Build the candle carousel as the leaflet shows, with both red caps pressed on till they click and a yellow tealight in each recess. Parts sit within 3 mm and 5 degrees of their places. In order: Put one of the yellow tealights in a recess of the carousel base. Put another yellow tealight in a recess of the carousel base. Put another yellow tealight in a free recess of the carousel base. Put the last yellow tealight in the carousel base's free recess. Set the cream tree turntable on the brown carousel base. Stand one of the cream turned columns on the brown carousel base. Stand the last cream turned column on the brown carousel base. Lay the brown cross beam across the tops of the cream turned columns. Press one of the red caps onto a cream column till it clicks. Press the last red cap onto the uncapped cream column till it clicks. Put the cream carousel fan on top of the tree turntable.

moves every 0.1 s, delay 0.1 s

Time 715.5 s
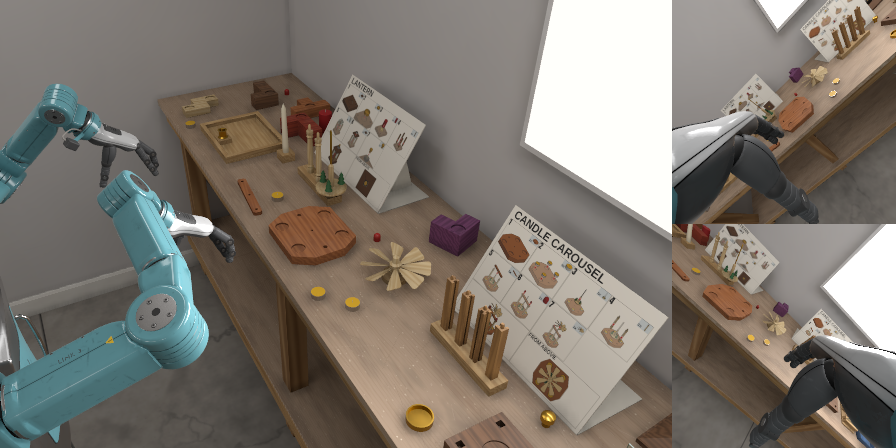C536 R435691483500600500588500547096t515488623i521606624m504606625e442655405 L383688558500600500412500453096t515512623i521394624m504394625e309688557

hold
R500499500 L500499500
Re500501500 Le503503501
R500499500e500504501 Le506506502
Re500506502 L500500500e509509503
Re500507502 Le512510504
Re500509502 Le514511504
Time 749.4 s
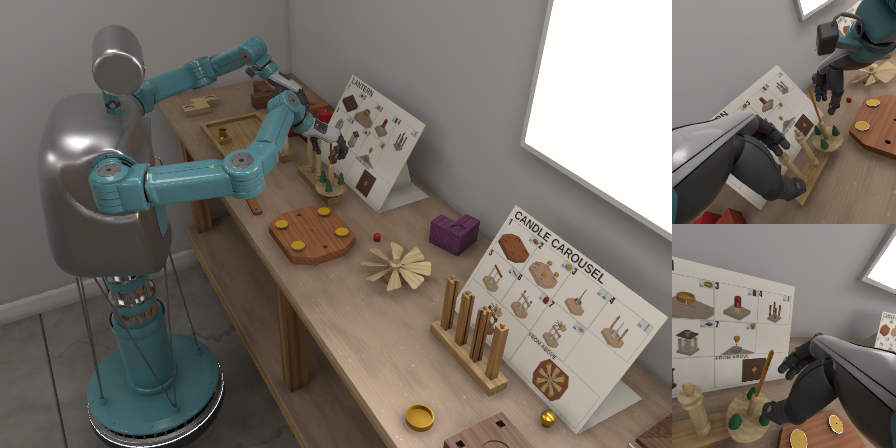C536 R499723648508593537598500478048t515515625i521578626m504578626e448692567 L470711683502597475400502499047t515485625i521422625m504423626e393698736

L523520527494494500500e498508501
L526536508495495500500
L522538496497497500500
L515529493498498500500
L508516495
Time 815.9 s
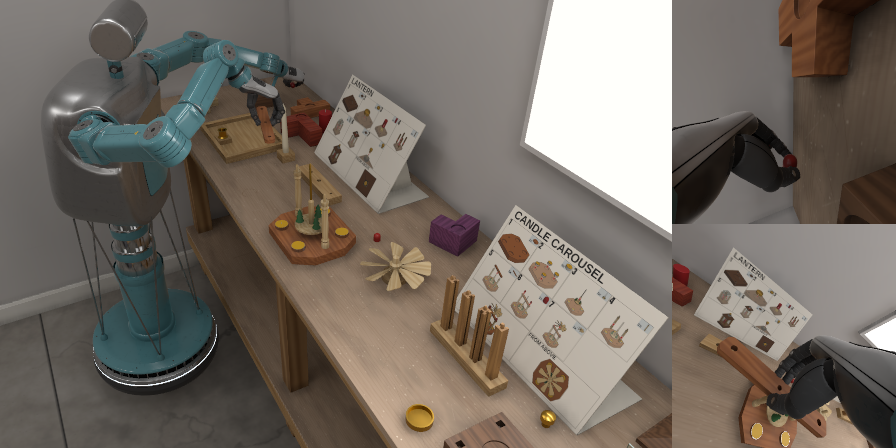C536 R455693639499600499598501519023t515528624i524566625m506566625e403674574 L463757848486571569402500480006t515469624i517440626m507455563e377702806

L486479466491503500500
L484478458490503500500t503486496
L485479453489502501500
L485482452489502501500
L486486452489503501500
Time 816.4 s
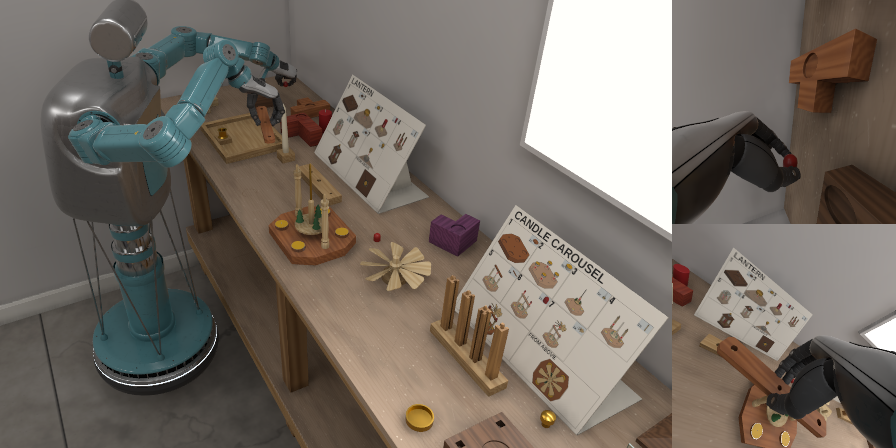C536 R455693639499600499598501519023t515528624i524566625m506566625e403674574 L457749832488580559401497484006t516469624i517440625m507455563e367698809

L488489455488503501500
L491493462485503501500
L493496469483504501500
L493497469482504501500
L493497464482504501500
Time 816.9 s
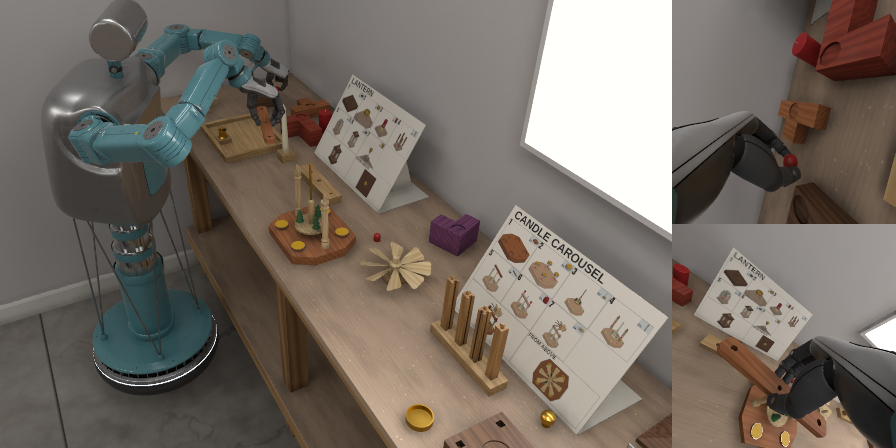C536 R455693639499600499598501519023t515528624i524566625m506566625e403674574 L450743808490592537401492492006t516469624i517440625m507455563e361696810

L492497456483504501500
L491498451484504501500
L490499449484504501500
L490499449484504500500
L490499449483504500500
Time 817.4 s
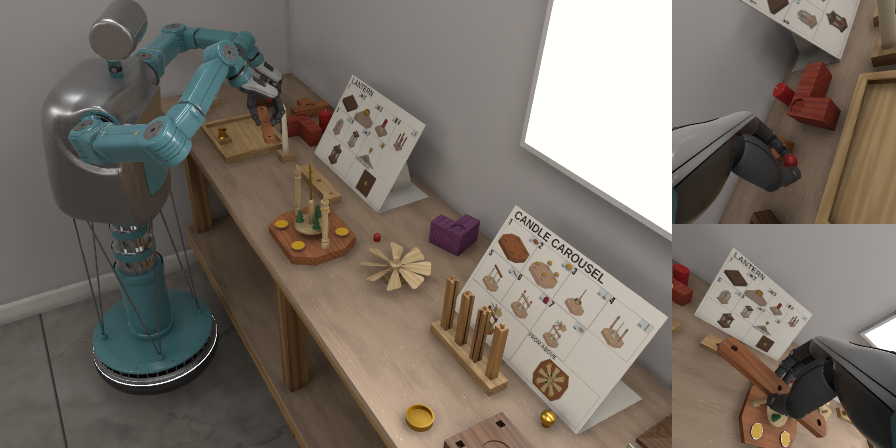C536 R455693639499600499598501519023t515528624i524566625m506566625e403674574 L445742783490599509401490502006t516469624i517440625m507455563e360695810

L491499449483504501500
L491499449484504501500
L491500450484504501500
L492500457483504501500
L494500464482504500500
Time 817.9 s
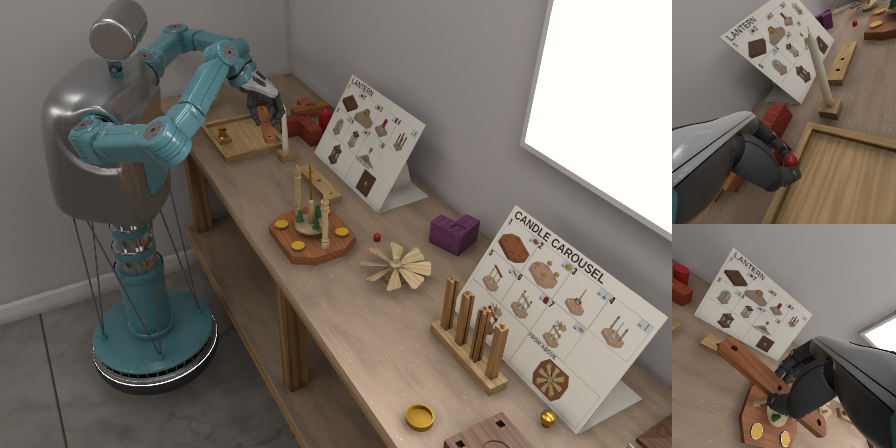C536 R455693639499600499598501519023t515528624i524566625m506566625e403674574 L439742755488597481401490513006t516469624i517440625m507455563e361696810

L496502467482505500500
L497503467483505500500
L498505460486504501500e514503499
L499507452488503501500e523503496
L501509448489502500500e531504492
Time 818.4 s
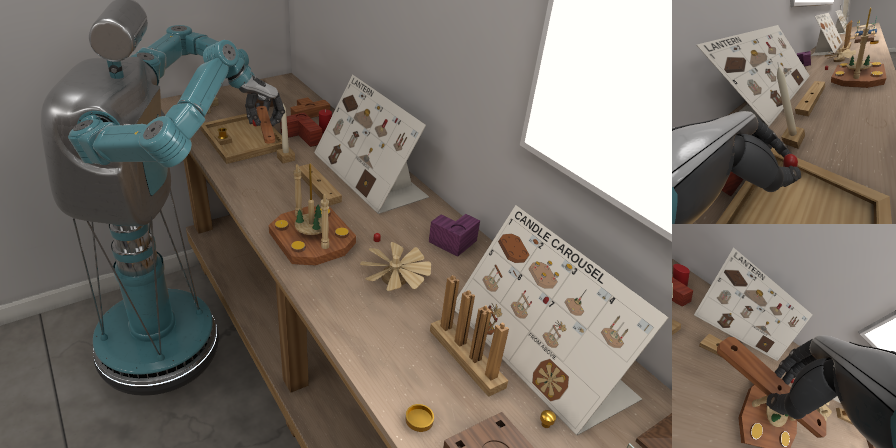C536 R455693639499600499598501519023t515528624i524566625m506566625e403674574 L436743734484587454403494523006t516469624i517440625m507455563e365697809

L503512448489502500500e533509490
L506515450488503500500e536513486
L508517452488503500500
L507515460489502500500
L506511471491502500500
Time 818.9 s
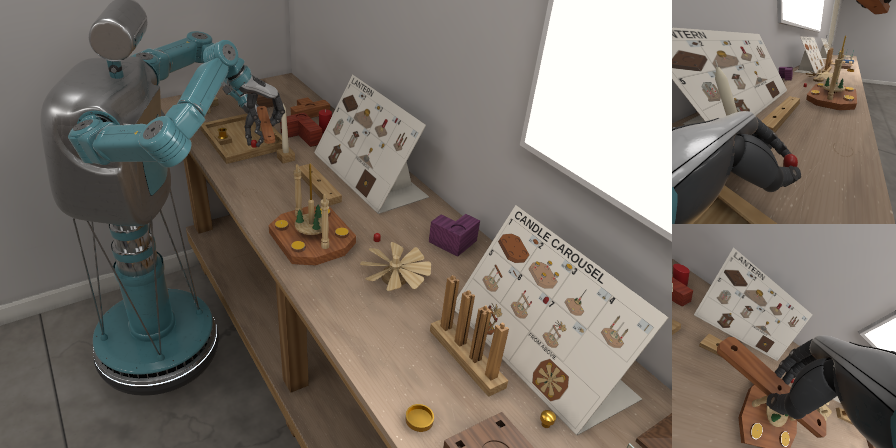C536 R455693639499600499598501519023t515528624i524566625m506566625e403674574 L438749707480576438404498529006t516469624i517440625m507455563e383702803

L503506485
hold
hold
hold
hold
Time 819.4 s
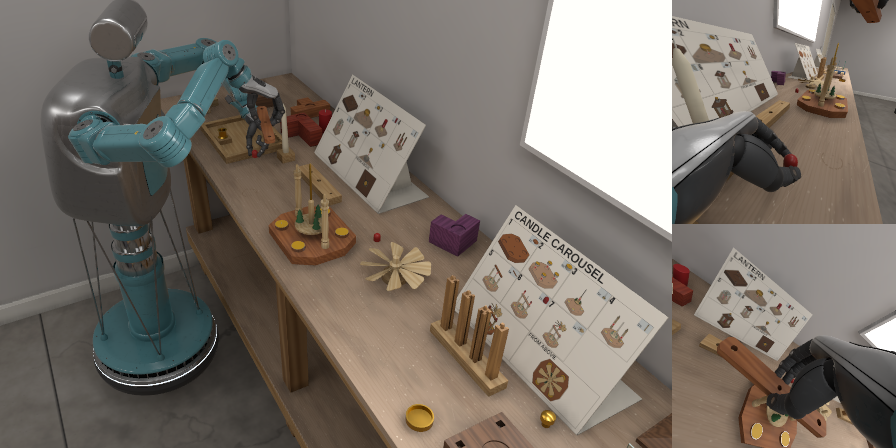C536 R455693639499600499598501519023t515528624i524566625m506566625e403674574 L439752698478571433405500531006t516469624i517440625m507455563e388706799

B500499500
B502494503
B505484509
L501500499 B509472516
L501500498500500500500 B512460521
B515452525
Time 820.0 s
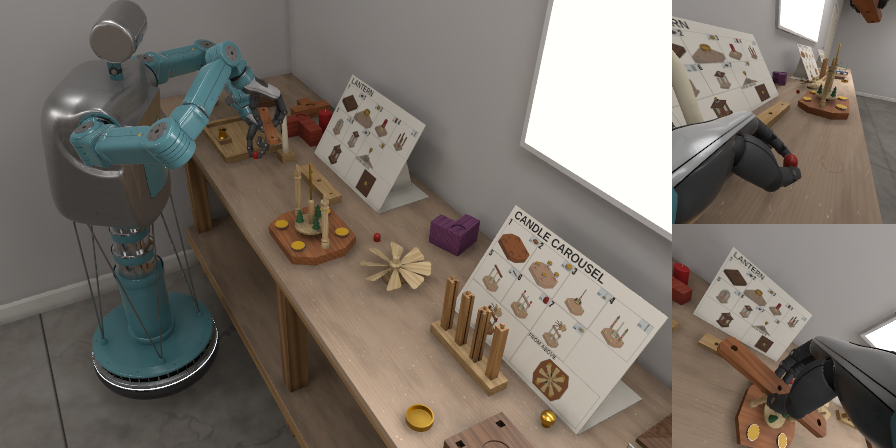C536 R458693636499600498598501522023t515528624i524566625m506566625e407674569 L440752695480571432404500528006t516469624i517440625m507455563e387706794

B517446529
B519442532
B520439533
B519439532
B518442531
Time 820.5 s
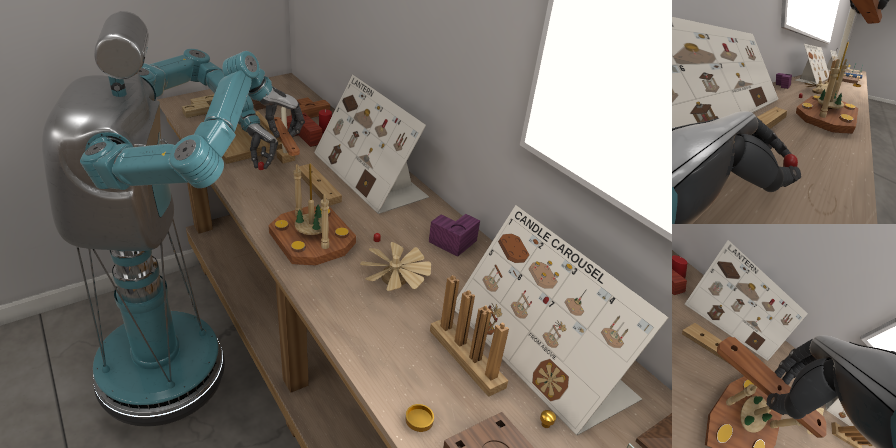C536 R471693620499600498595501533023t515528624i524566625m506566625e428674549 L446752677488571430401500517006t516469624i517440625m507455563e382706770

B517448529
B515455525
B512463520
B508473514
B504485508
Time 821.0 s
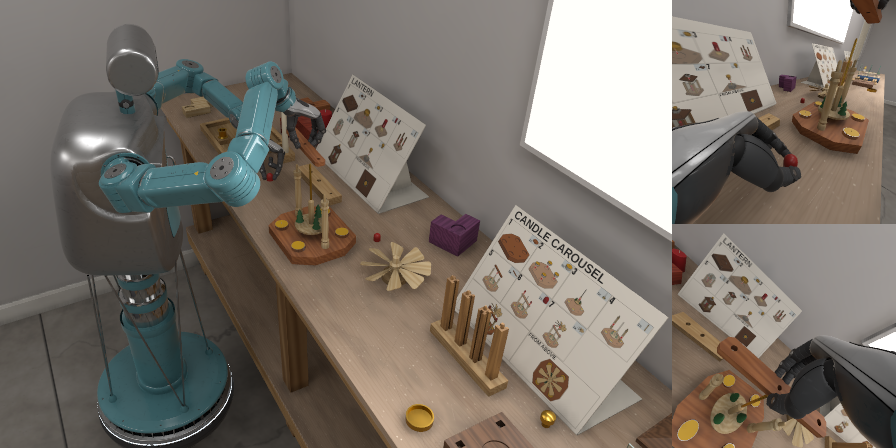C536 R484693607499600498591501542023t515528624i524566625m506566625e448674532 L454752661495571429400500507006t516469624i517440625m507455563e380706747

hold
hold
hold
hold
hold
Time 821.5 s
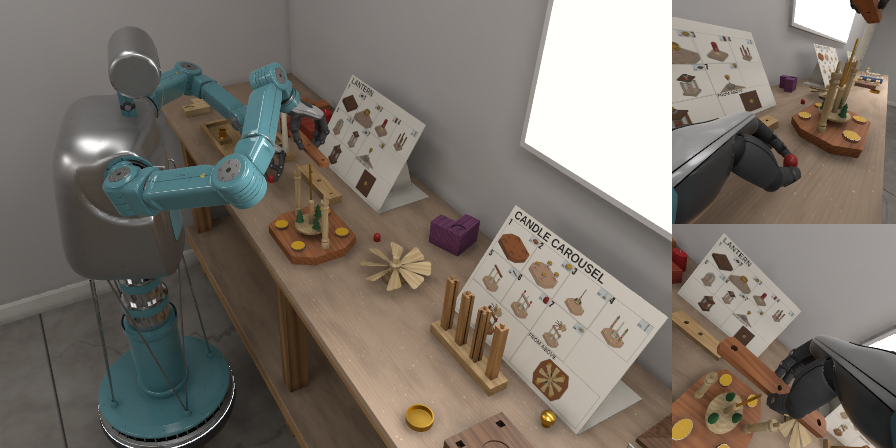C536 R485693606499600498590501543023t515528624i524566625m506566625e451674530 L455752660496571429400500506006t516469624i517440625m507455563e380706744

hold
L500500500
hold
hold
hold
R500508501 L500511500
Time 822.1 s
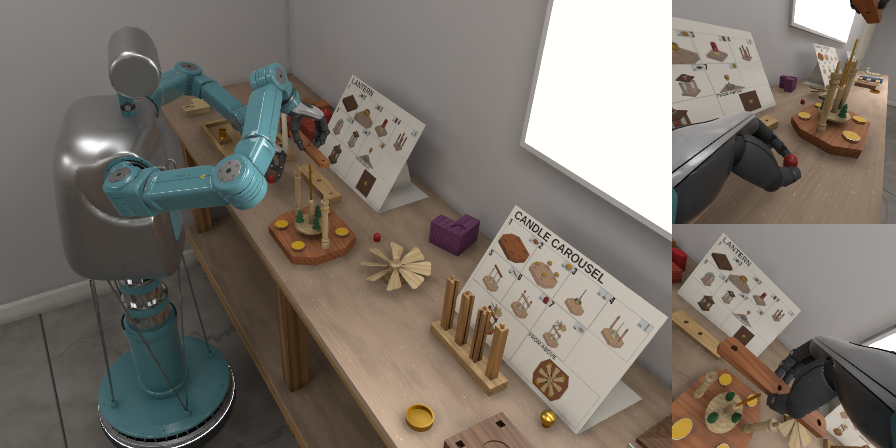C536 R486693605499600498590501543023t515528624i524566625m506566625e451674530 L455752659496571429400500506006t516469624i517440625m507455563e380706744

R500516502500499499500 L500522500
R501519502 L500528500
R500517502500499499500 L500527500
R500510501 L500520500
L500513500
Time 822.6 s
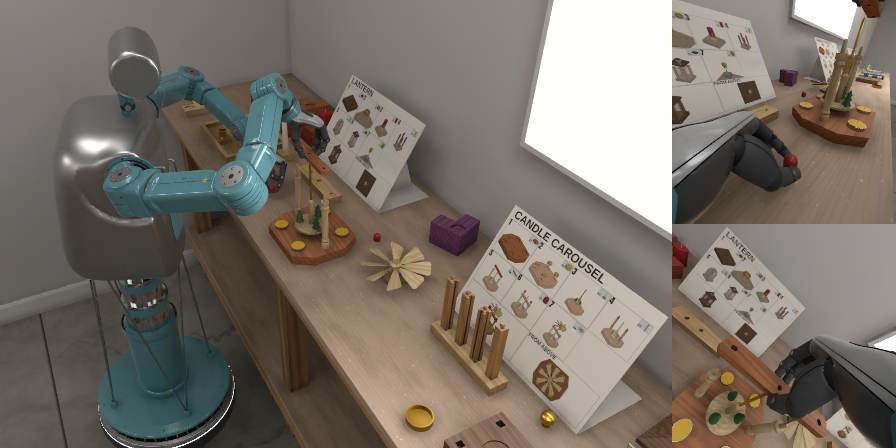C536 R486699606500600498590501544023t515528624i524566625m506566625e452678528 L455761659496571429400500506006t516469624i517440625m507455563e381711743

R500500500 L500509500
Rm500493497 L500508500t502489497i501510497
L500505500t501496499i500503499
Lt500501500i500499500
Lt499501500i500499500
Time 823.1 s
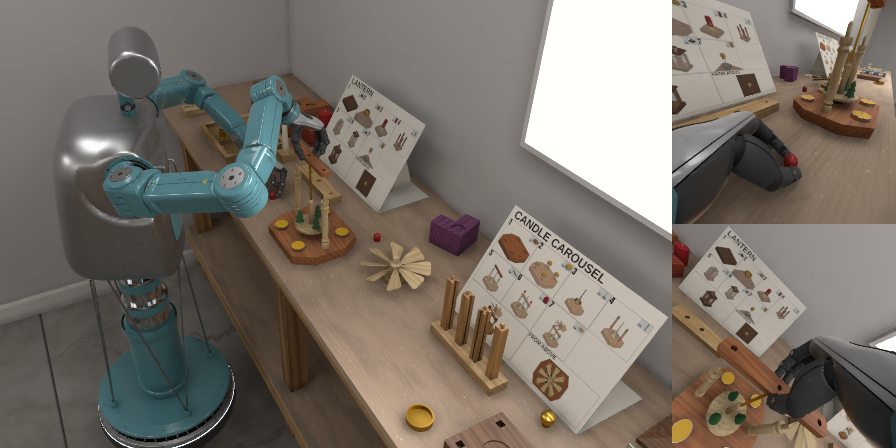C536 R486701606501600498589500545023t515527624i524566625m507566625e452678528 L455767659496571429400500506006t517469624i516440626m507455563e382713742

Lt499502500i500498500
Lt499503500i500498500
Lt499506500i500493500m500500502
Lt498512500i499487500m500501506
Lt498513500i499486500
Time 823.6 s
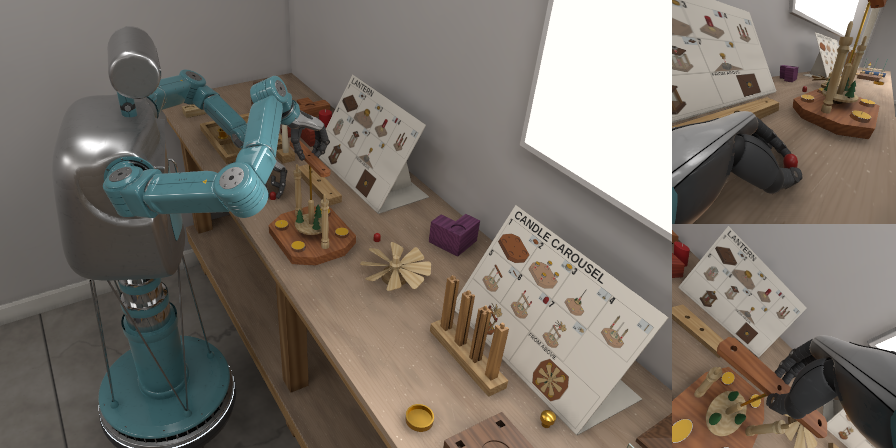C536 R486701606501600498589500545023t515527624i524566625m507566625e452678528 L455767659496571429400501506010t517471624i516437626m507455563e382713742

Lt497512500i498488499m500500506
Lm499500506
hold
Lt498499500i500499500m500500503
Lt499492499i501505500
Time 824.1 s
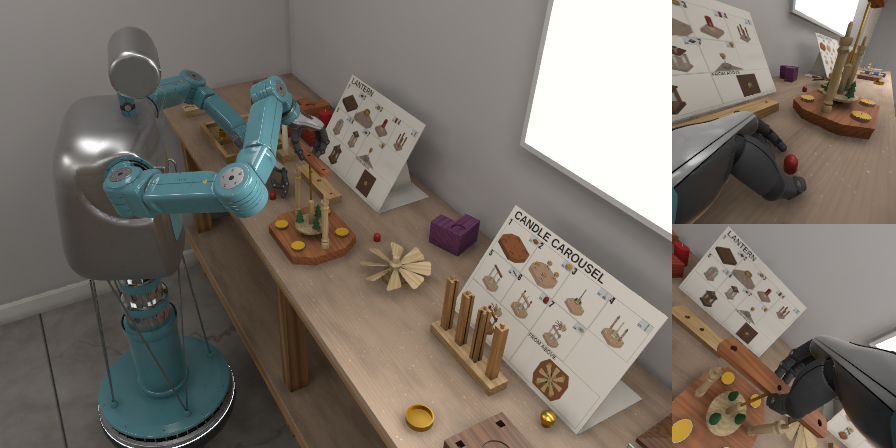C536 R486701606501600498589500545023t515527624i524566625m507566625e452678528 L455767659496571429400500506030t516484624i515422625m506457573e382713742

Lt499487499i501511500m500500497
Lt499484498i501513499
Lt500488498i501511499m500500497
L500499500t499496499i500505499m500500497
R501500500501499501500 L500490500t499502500i500501500m500500497
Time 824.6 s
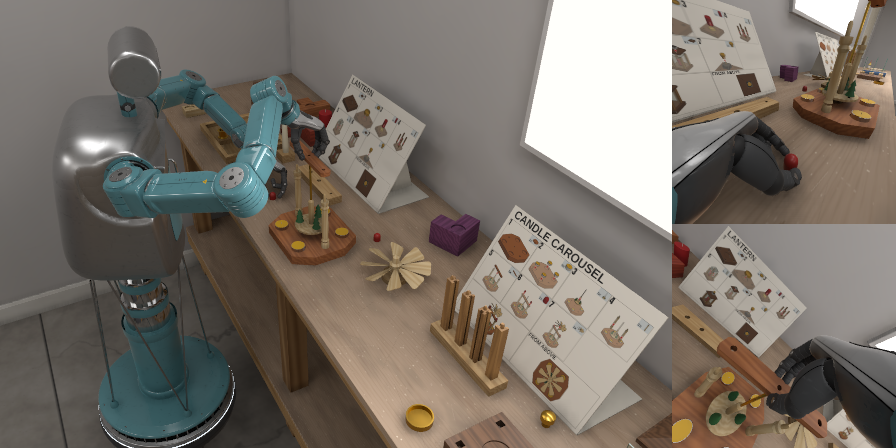C536 R486701606501600498589500545023t515527624i524566625m507566625e452678528 L455767659496571429400500506010t517470623i516434624m506457571e382713742

R502501500 L501480501t499503501i499496501m500500497
R502504500501500501500 L505478505503501500500t499510502i499492502
R500507500 L511482511507501500500t499508501i499494501m500500507
R500509500 L520486520513501499500t500507501i500495500m500500506
R500510500 L526487526517502498500i500498500m500500506
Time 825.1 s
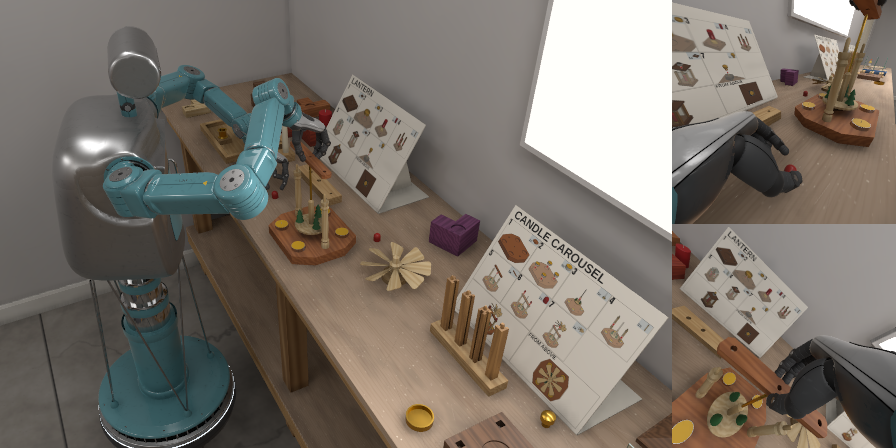C536 R486702606499600500589501545023t515527624i524566625m507566625e452679528 L457759662496574433400500506019t515476624i515429625m506457568e382709743

R500514500 L529486528518502498500e517482496
R500518500 L528487528518502499500
R500520500 L524489524519502499500
R500519500 L521491520519501499500
R500511500 L522491521518501498500
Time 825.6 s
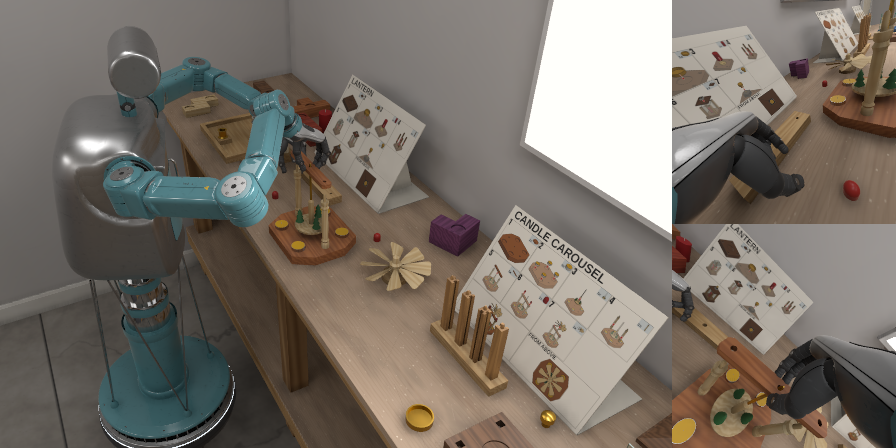C536 R486709606500600500589501545023t515527624i524566625m507566625e452683526 L470754675496590457400501510023t515480624i515426625m506457574e390701741

L524492524518502498500
L529493529518502498500
L533493532516501499500
R500500500 L529494528513501499500e518491489
L521497521510501499500
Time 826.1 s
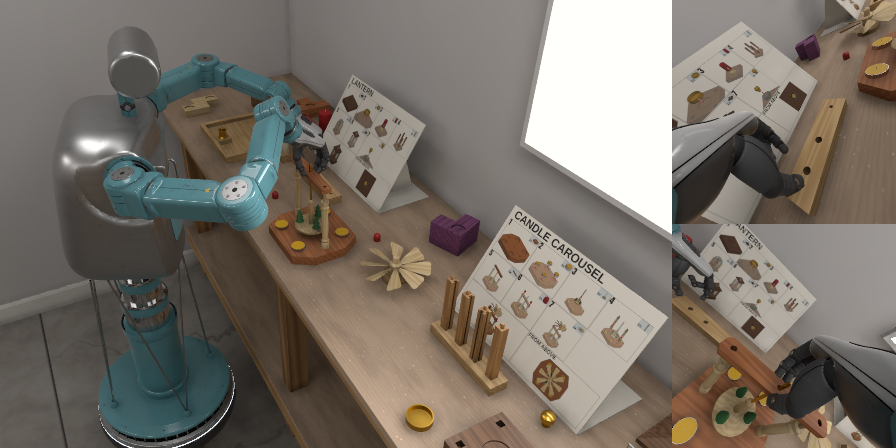C536 R486713606500600500589501545023t515527624i524566625m507566625e452685526 L484750689499599488401500513023t515480624i515426625m506457574e399696736

L511499511506500499500
L503500504
hold
hold
hold
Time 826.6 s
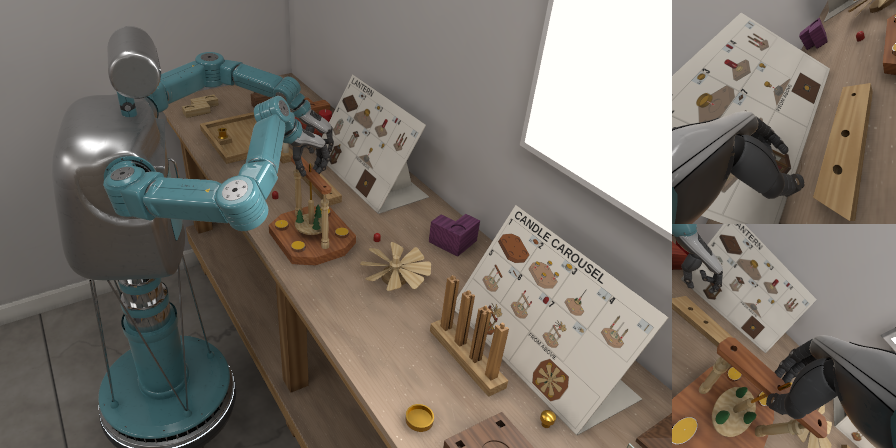C536 R486713606500600500589501545023t515527624i524566625m507566625e452685526 L491749697500600500401500514023t515480624i515426625m506457574e403694733

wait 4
R500502500
R499505499
R499507499500499500500
R500508499
R500510500
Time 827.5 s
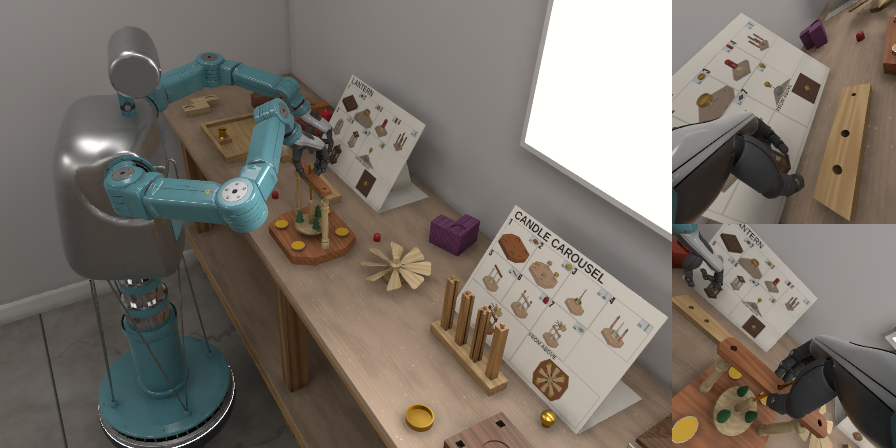C536 R486715606500600500589500546023t515527624i524566625m507566625e452686525 L491749697500600500401500514023t515480624i515426625m506457574e403694733

R500511500
R500511500
R500511500
R500507500
hold
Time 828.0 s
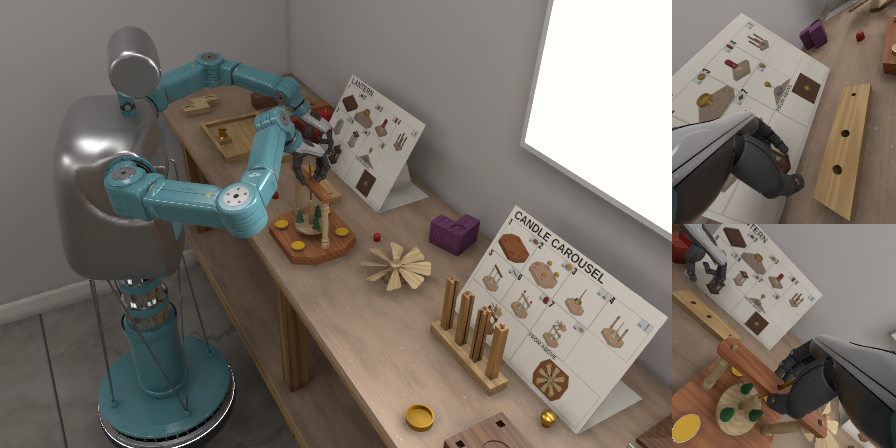C536 R486720606500600500589501546023t515527624i524566625m507566625e452689524 L491749697500600500401500514023t515480624i515426625m506457574e403694733

hold
Rt500510498i500495499m499495498
Rt500503500i500498500m500498500
Rt500499500i500501500m500501500
R500500500i500502500
Rt500499500i500502500m500502500
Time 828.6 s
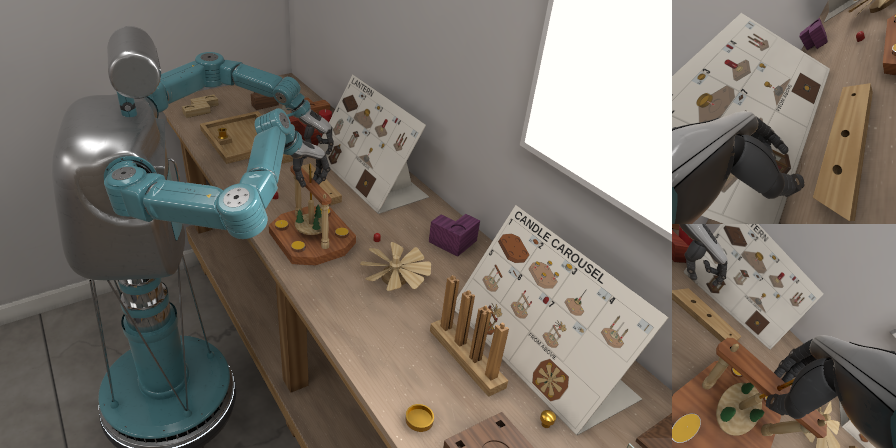C536 R486721606500600500589501546026t515525625i524566625m507566625e452689524 L491749697500600500401500514023t515480624i515426625m506457574e403694733

Rt500498500i500503500m500503500
Rt500494500i500506500m500506500
Rm500506500
Ri500504500
Ri500502500
hold
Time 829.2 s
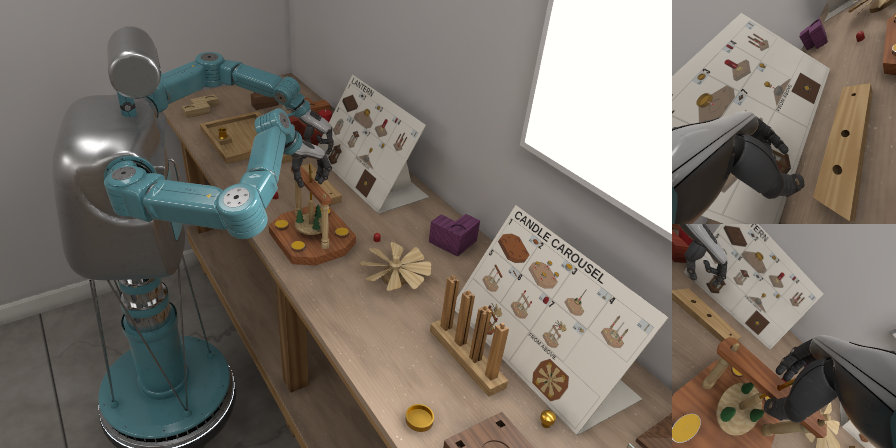C536 R486721606500600500589501546037t515520625i524573625m507573625e452689524 L491749697500600500401500514023t515480624i515426625m506457574e403694733

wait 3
R500488500
R500475500
R500467500
R500464500
R501464499
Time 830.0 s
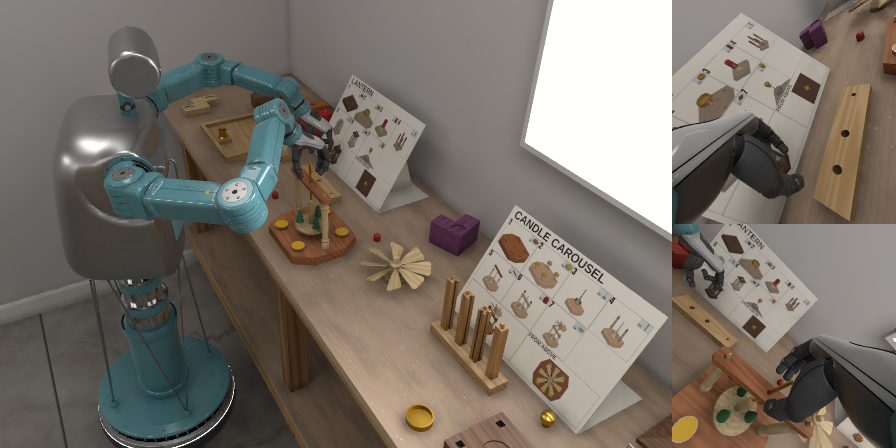C536 R486712606500600500589500546039t515519625i524574625m507574625e452685525 L491749697500600500401500514023t515480624i515426625m506457574e403694733

R505466494
R515476481500498500500
R524486468500495500500
R530493460500494500500
R532498459500494500500
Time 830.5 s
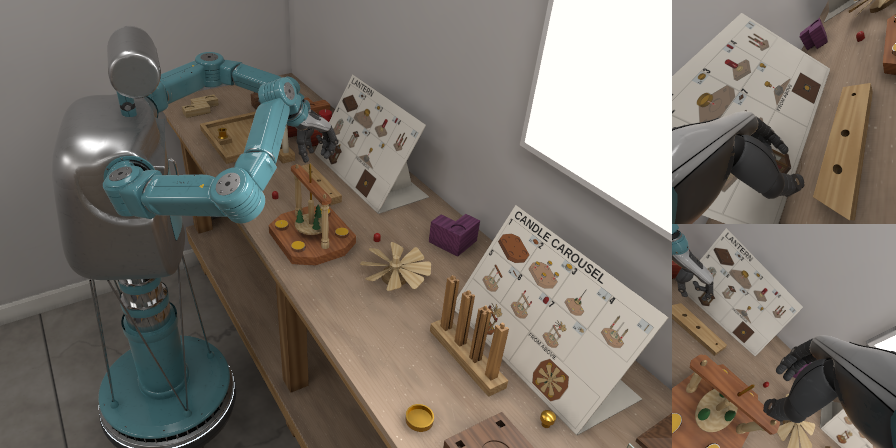C536 R492698598500600500587501549039t515519625i524574625m507574625e450680523 L491749697500600500401500514023t515480624i515426625m506457574e403694733

R530510462500494500500 L500500500
R527522467500493500500
R519536477500493499500
R512546487500493499500
R506552495500494500500
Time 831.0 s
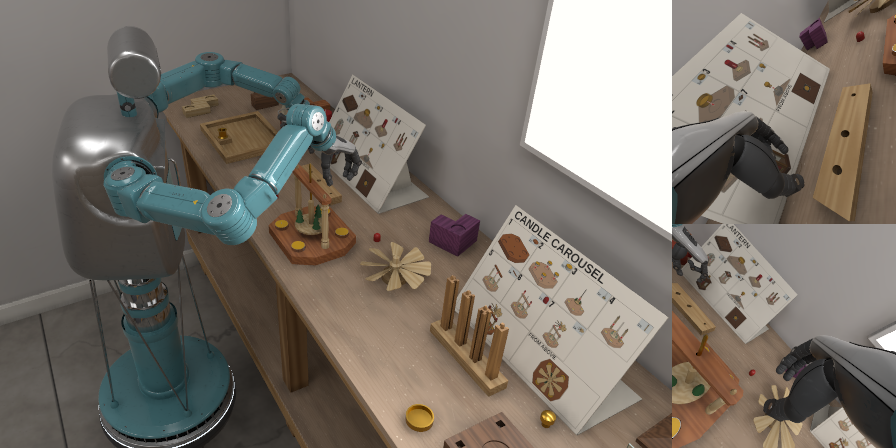C536 R506706580500600500581500559040t515519625i524574625m507574625e446687514 L491749697500600500401500514023t515480624i515426625m506457574e403694733

R504551499500494500500
R503542499500495500500
R502530500500497500500
R500516500
hold
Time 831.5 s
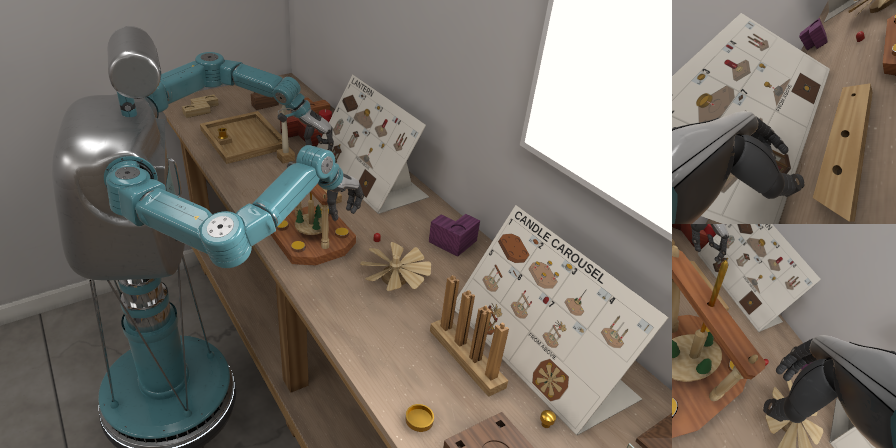C536 R508729578499600500575501567040t515519625i524574625m507574625e444698510 L491749697500600500401500514023t515480624i515426625m506457574e403694733

R500501500
hold
R500500500
hold
B500498502
B499493506
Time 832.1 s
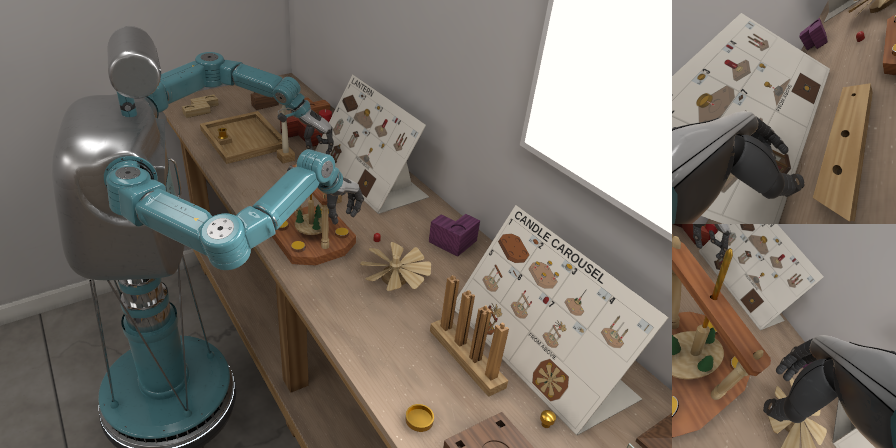C536 R508730578500600500575500567040t515519625i524574625m507574625e444698510 L491749697500600500401500514023t515480624i515426625m506457574e403694733

B498485513
B497477520
B497469526
B496461532
B496455538
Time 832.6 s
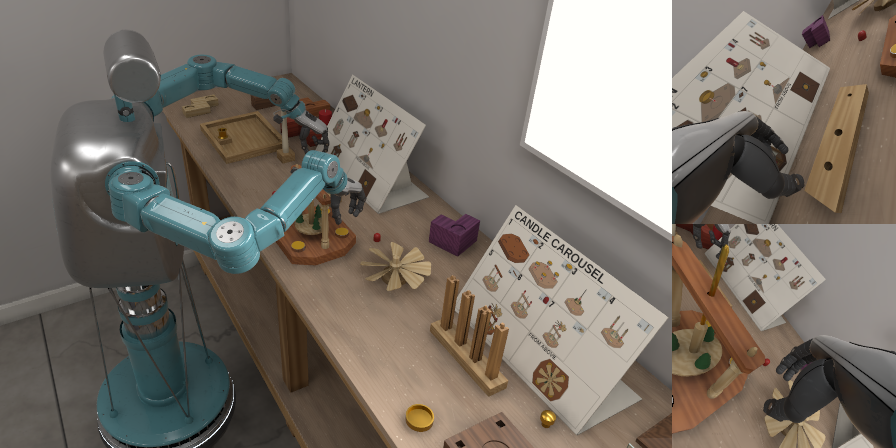C536 R510730578500600500571501571040t515519625i524574625m507574625e451698505 L487749695500600500400500508023t515480624i515426625m506457574e397694726

B495449543
B495444548
B495439552
B495436554
B495433556
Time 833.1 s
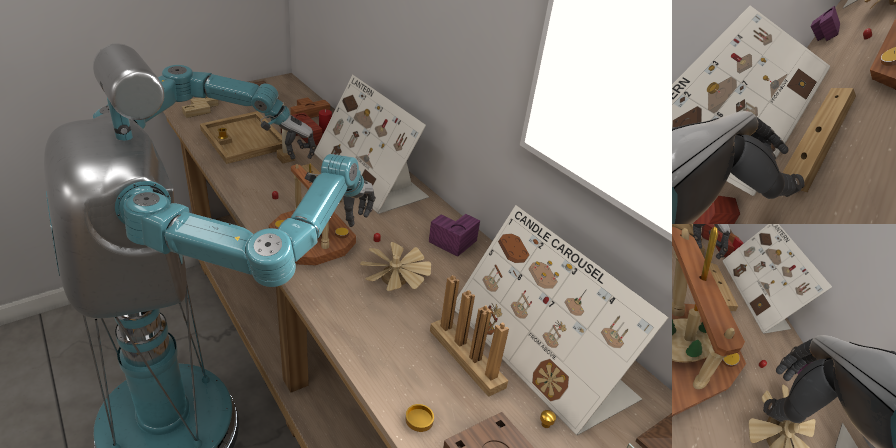C536 R518730576500600500557501582040t515519625i524574625m507574625e472698495 L475749688500600500400500491023t515480624i515426625m506457574e381694703

B495431558
B495431560
B495431560
B495431558
B495433556
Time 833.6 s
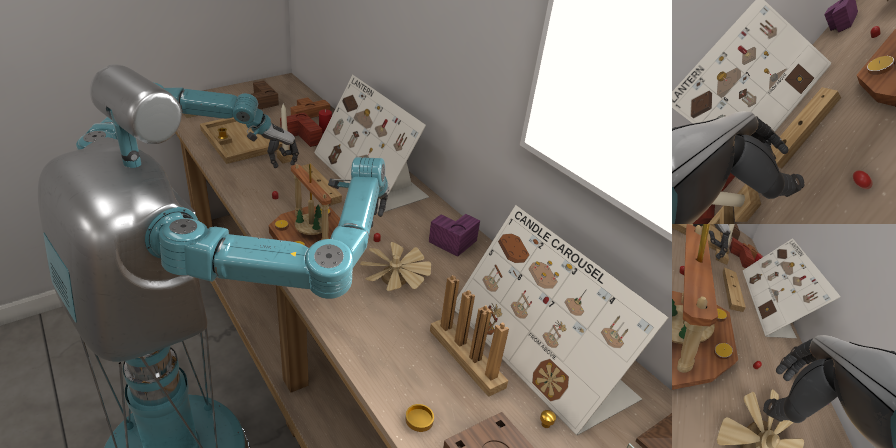C536 R529730576500600500538501593040t515519625i524574625m507574625e502698487 L462749675500600500405500469023t515480624i515426625m506457574e366694670

B495436554
B495440552
B495445548
B495450543
B496456537
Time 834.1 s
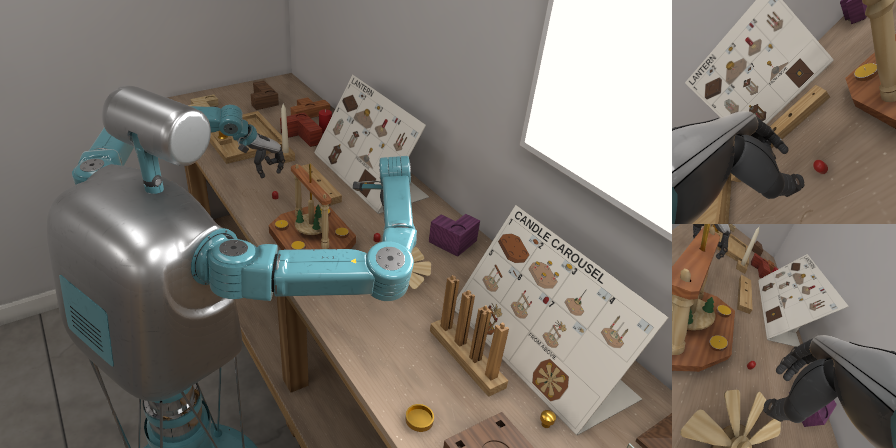C536 R538730578500600500518501598040t515519625i524574625m507574625e530698485 L453749662500600500413500450023t515480624i515426625m506457574e360694637

B496462532
B497469526
B497477520
B498485513
B499493506
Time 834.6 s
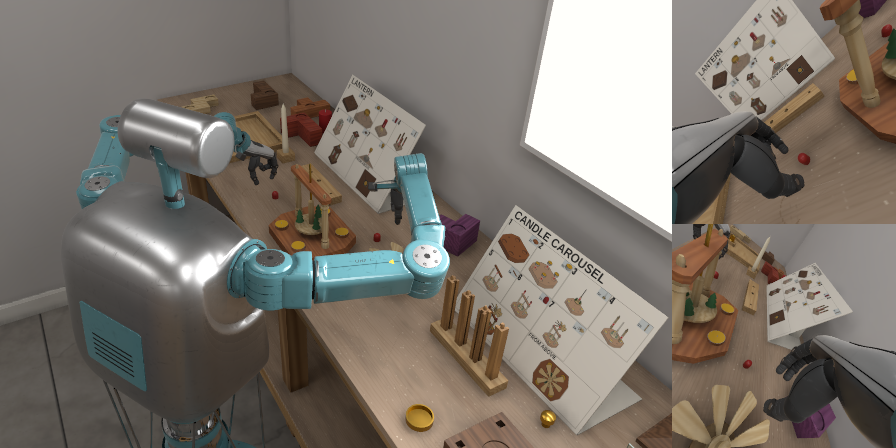C536 R543730580500600500507500600040t515519625i524574625m507574625e546698487 L449749653500600500419500441023t515480624i515426625m506457574e360694618

hold
hold
hold
hold
hold
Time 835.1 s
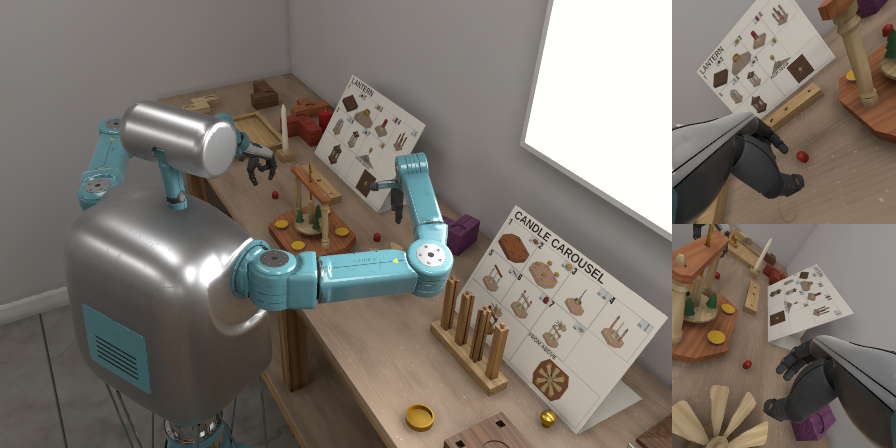C536 R543730581500600500506500600040t515519625i524574625m507574625e547698487 L448749653500600500420500440023t515480624i515426625m506457574e360694616

Lt500502501i500498501m500500502
Lt500510502i501488502m499498515
Lt500519501i504479501m498482538
Lt500523499i505478499m499452546
Lt500522497i506483498m500441534
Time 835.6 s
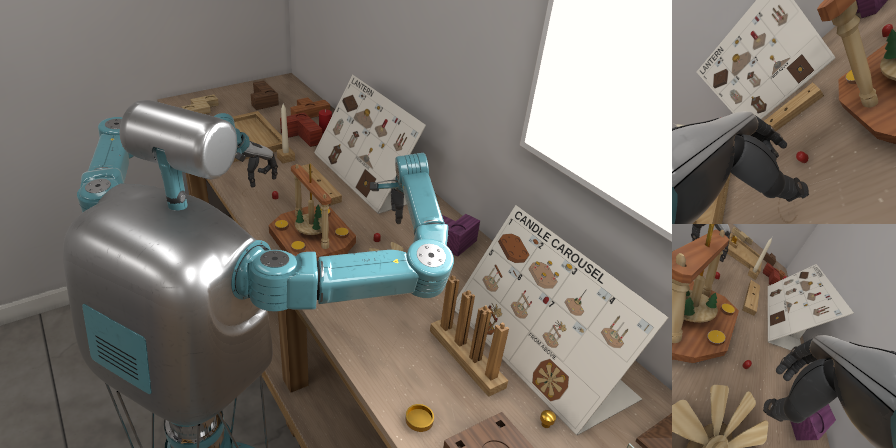C536 R544730581500600500506500600040t515519625i524574625m507574625e547698487 L448749653500600500420500440047t515493626i518410627m505450602e360694616

Lt500516497i505490498m502454513
Li504493498
Lm501492499
Lm500497500
Li500499500
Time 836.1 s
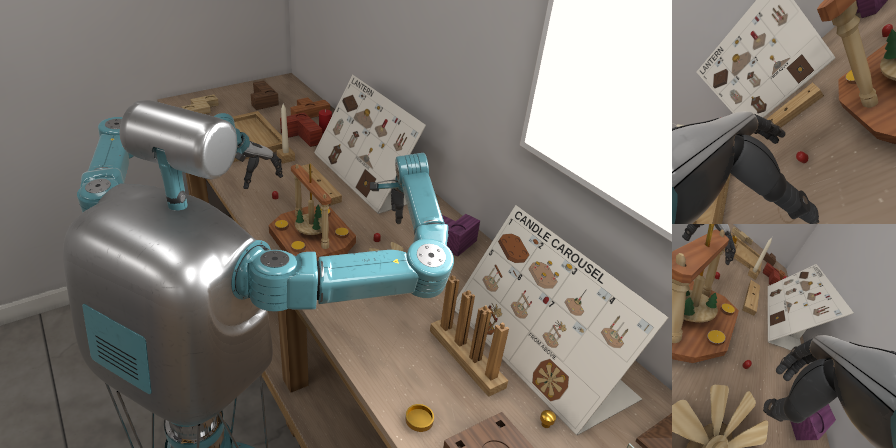C536 R544730581500600500506500600040t515519625i524574625m507574625e547698487 L449749653500600500420500440096t515512623i524395624m506394625e360694616

hold
hold
hold
R496510509 L505508506t500489502i500505501m500506500
R492521518 L510516512t500484502i500511501m500512500
R488531527 L512519514t500485501i500512501m500512500
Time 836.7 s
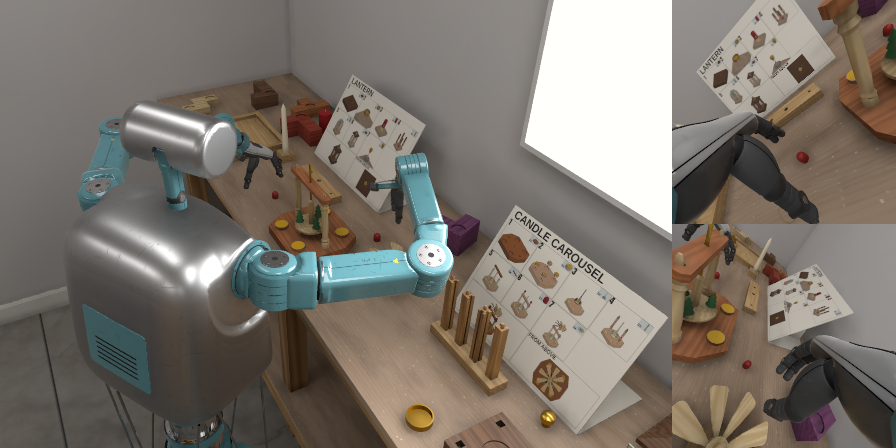C536 R543731582500600500506500600040t515519625i524574625m507574625e547699488 L449750654500600500420500440096t515511623i524396625m506394625e361695616

R486536532 L510515513t500489500i500511500m500512500
R484539534 L505509507t500490500i500511500m500512500
R485538533 L502503502t500488500i500511500m500512500
R488532527 Lt500488500i500511500m500512500
R491523520 L500500500t500490500i500511500m500512500
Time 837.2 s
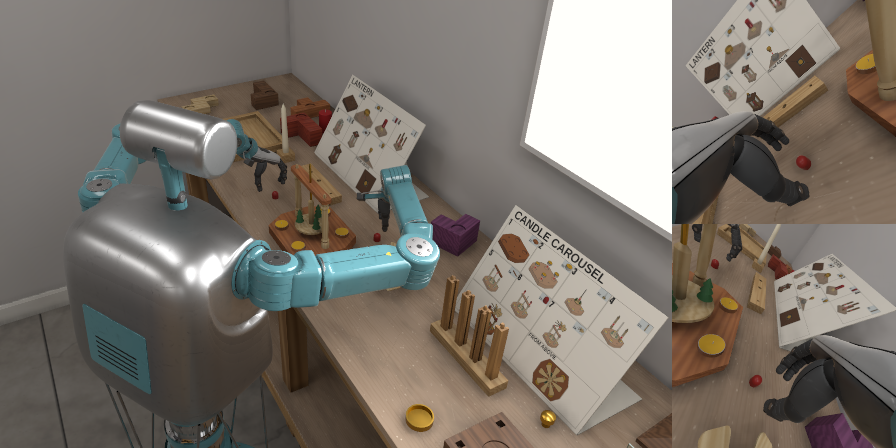C536 R537748597499600499506501600040t515519625i524574625m507574625e542707503 L453756658500600500420500440063t515491625i524413626m506413625e367698617

R495513510501500499500 Lt500501500i500501500m500501500
Lt500496499i500503499m500503499
Lt500498500i500505500m500504500
Lt500496500i500505500m500505500
Lt500499500i500501500m501500500
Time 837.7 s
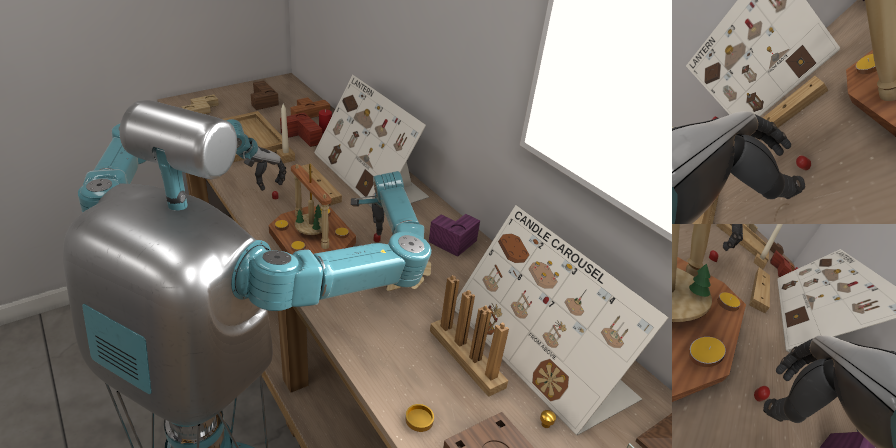C536 R534756604500600500506500600040t515519625i524574625m507574625e539710508 L453756658500600500420500440041t515481624i524424625m506424625e367698617

Lt500493499i500503499m500503499
Lt500500499i500501500m500501500
Lt500497500i500503500m500503500
Lt500502500i500500501m500500501
hold
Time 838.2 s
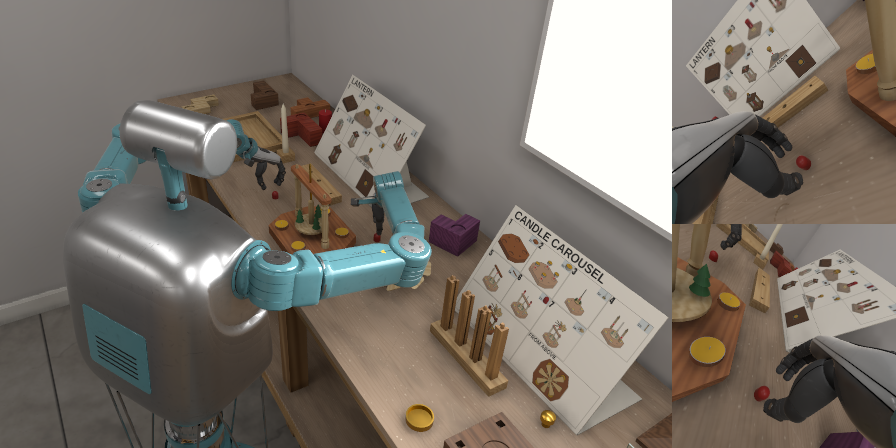C536 R534756604500600500506500600040t515519625i524574625m507574625e539710507 L453756658500600500420500440034t515477624i524429625m506428625e367698617

R500502500 L501501500i500499500
R498510500500499500500 L505506501
R496519500 L510511501
R497522501 L509515501
R499520500 L504515501
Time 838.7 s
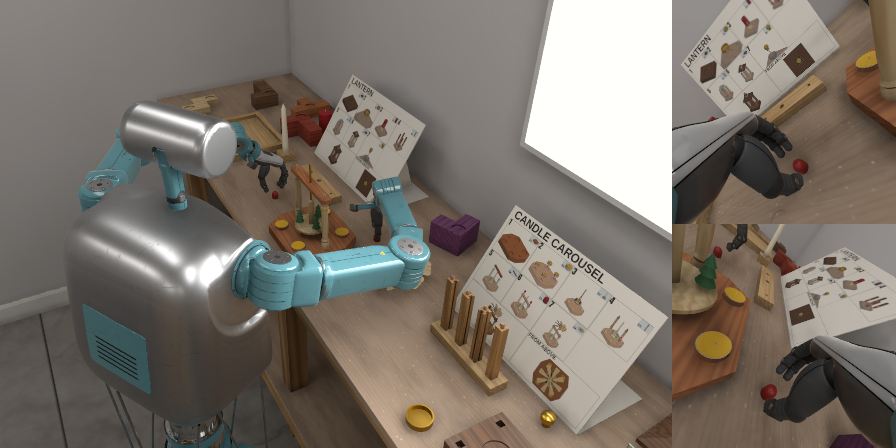C536 R533762604500600500505500600040t515519625i524574625m507574625e539711508 L456760659500600500420500440035t515478624i524428625m506427626e370700617

R499512500 L501515500
R500505500 L500513500
L500509500
hold
hold
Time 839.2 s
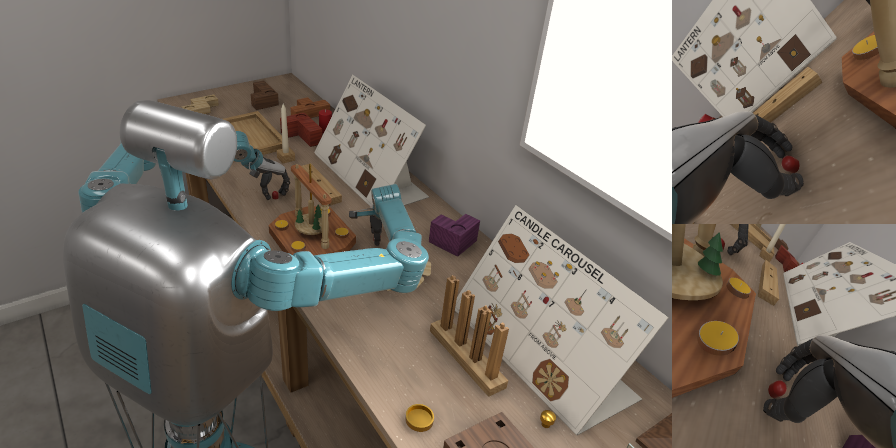C536 R533766604500600500505500600040t515519625i524574625m507574625e538714508 L456766659500600500420500440035t515478624i524428625m506427626e371703617

Rt500504500i500497500m500498500 Lt500498501i500503500m500504500
Rt500506500i500495500m500495500 Lt500496501i500505500m500506500
Rt500506500 Lt500496500i500505500m500506499
Rt500505500i500495500m500495500 Lt500494500i500505500m500506500
Rt500505500i500495500m500495500 Lt500494500i500505500m500506500
Rt500504500i500495500m500495500 Li500505500m500505500
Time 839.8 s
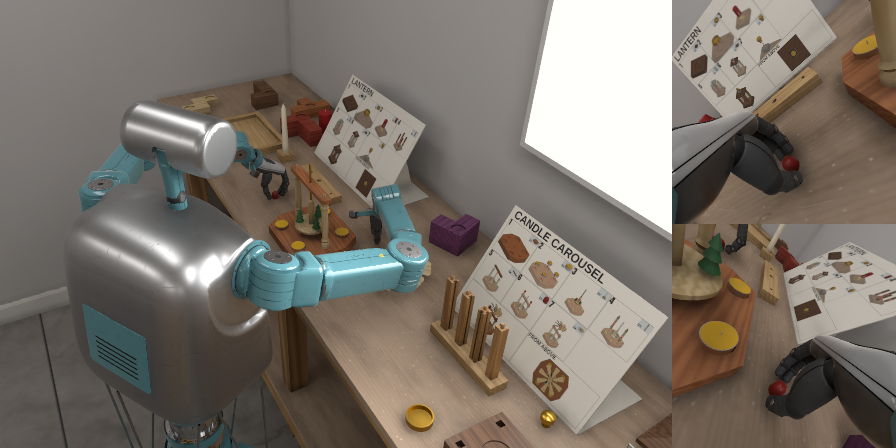C536 R533766604500600500505500600029t515525625i524570625m507570625e538714508 L456766659500600500420500440027t515475625i524433625m506433625e371703617

Rt500505500i500495500m500495500 Lt500495500i500505500m500506500
Rt500505500i500495500m500495500 Lt500495500i500505500m500506500
Ri500495500m500495500 Lt500500499i500505500m500500499
Ri500495500m500495500 Li500506500
Ri500499500m500499500 Lt500495499i500501500m500504499
